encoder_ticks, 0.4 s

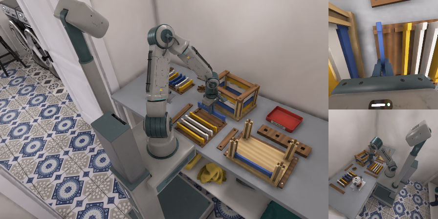R joints -38 32 -51 132 45 35 45, 424 -34 58, 0 0 -100, -100 4 0, 9. Torso joints 542. Base. Camera -329 -557 975, 45 57 -69, 70 -71 -13
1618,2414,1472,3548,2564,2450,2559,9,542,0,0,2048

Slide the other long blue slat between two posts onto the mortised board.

1547,2312,1300,3501,2387,2575,2625,0,543,0,0,2048
